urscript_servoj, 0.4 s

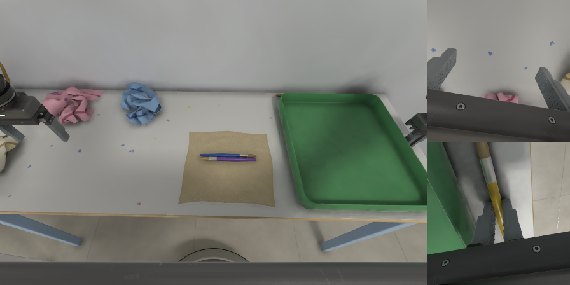R joints 96 58 -123 57 -67 18 -88, 510 -637 14, 0 0 -100, 1 -100 0, 12. L joints -42 129 24 114 -57 16 141, 445 451 137, 0 0 -100, 0 100 0, 110. Torso joints 644. Base. Head 0 55. Camera 122 0 569, 57 0 -82, 0 -100 0
servoj([1.6675, 1.0079, -2.1517, 1.0020, -1.1699, 0.3074, -1.5396]) # right
rq_move(227) # right
servoj([-0.7309, 2.2458, 0.4258, 1.9929, -0.9918, 0.2773, 2.4601]) # left
rq_move(0) # left
set_torso([0.644])
set_base([0.000, 0.000, 0.0000])
set_head([0.0010, 0.9588])

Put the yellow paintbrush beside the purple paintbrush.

servoj([1.7488, 1.0280, -2.1499, 1.0427, -1.2442, 0.2917, -1.5449]) # right
rq_move(233) # right
servoj([-0.7288, 2.2432, 0.4246, 1.9943, -0.9923, 0.2764, 2.4588]) # left
set_base([0.000, 0.000, -0.0001])
set_head([0.0020, 0.9586])
